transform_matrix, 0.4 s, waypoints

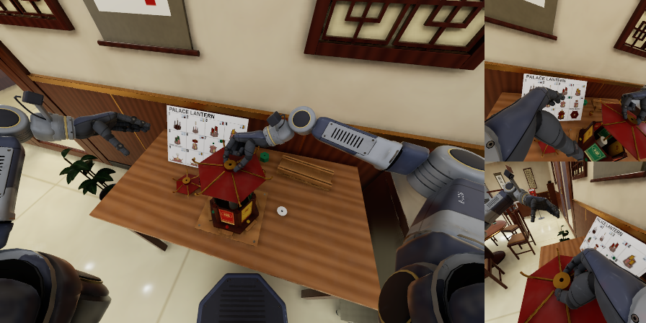R 438 38 330, -52 50 -70, 69 72 0, 18, tips 16 24 124, 15 68 125, 7 45 63, -11 43 56, -22 42 51. L 490 324 389, -11 -78 -62, -99 14 0, 96, tips 15 12 123, 21 -106 124, 4 -106 125, -13 -107 122, -28 -104 102. Base. Camera 111 2 738, 64 0 -77, 1 -100 0
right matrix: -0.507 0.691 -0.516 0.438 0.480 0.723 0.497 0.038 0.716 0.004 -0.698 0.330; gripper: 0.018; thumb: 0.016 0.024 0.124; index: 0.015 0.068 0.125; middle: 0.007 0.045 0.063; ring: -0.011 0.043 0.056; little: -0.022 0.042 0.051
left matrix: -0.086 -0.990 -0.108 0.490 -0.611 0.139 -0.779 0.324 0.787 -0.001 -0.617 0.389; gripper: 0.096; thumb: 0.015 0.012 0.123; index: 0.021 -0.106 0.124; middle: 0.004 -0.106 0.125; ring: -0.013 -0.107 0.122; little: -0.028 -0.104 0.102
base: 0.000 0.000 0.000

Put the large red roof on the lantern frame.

right matrix: -0.503 0.697 -0.511 0.438 0.488 0.717 0.498 0.037 0.714 0.001 -0.701 0.320; gripper: 0.003; thumb: 0.017 0.045 0.118; index: 0.018 0.048 0.119; ring: -0.011 0.044 0.055; little: -0.022 0.041 0.052
left matrix: -0.080 -0.990 -0.113 0.490 -0.612 0.138 -0.779 0.324 0.787 0.007 -0.617 0.389
